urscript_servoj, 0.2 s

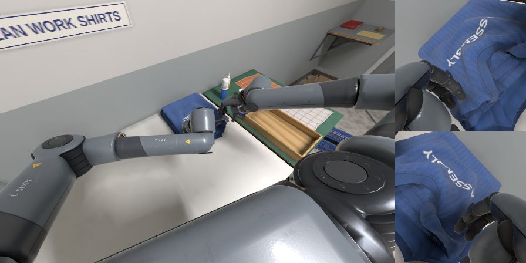R joints 61 101 -85 124 76 -30 20, 510 -337 130, -8 -4 -100, 90 43 -9, 50, tips 17 14 124, 27 80 124, 6 80 125, -16 80 121. L joints 70 17 -83 107 39 -97 109, 451 -139 127, -9 -1 -100, -99 -12 9, 51, tips 17 -13 123, 27 -82 124, 6 -81 124, -16 -80 121. Torso joints 678. Base. Head -20 53. Camera 120 -26 625, 57 -21 -80, -34 -94 0
servoj([1.0621, 1.7617, -1.4881, 2.1641, 1.3211, -0.5237, 0.3477]) # right
rq_move(123) # right
set_thumb([0.017, 0.014, 0.124]) # right
set_index([0.027, 0.080, 0.124]) # right
set_middle([0.006, 0.080, 0.125]) # right
set_ring([-0.016, 0.080, 0.121]) # right
servoj([1.2277, 0.2988, -1.4412, 1.8622, 0.6795, -1.6877, 1.9088]) # left
rq_move(119) # left
set_thumb([0.017, -0.013, 0.123]) # left
set_index([0.027, -0.082, 0.124]) # left
set_middle([0.006, -0.081, 0.124]) # left
set_ring([-0.016, -0.080, 0.121]) # left
set_torso([0.678])
set_base([0.000, 0.000, 0.0000])
set_head([-0.3516, 0.9205])

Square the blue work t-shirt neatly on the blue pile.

servoj([1.0874, 1.8046, -1.4685, 2.1714, 1.4242, -0.5518, 0.2644]) # right
rq_move(122) # right
set_thumb([0.017, 0.013, 0.124]) # right
servoj([1.2319, 0.3234, -1.4111, 1.9211, 0.6969, -1.7317, 1.9108]) # left
rq_move(121) # left
set_thumb([0.017, -0.014, 0.123]) # left
set_index([0.026, -0.081, 0.124]) # left
set_base([0.000, 0.000, -0.0003])
set_head([-0.3501, 0.9220])
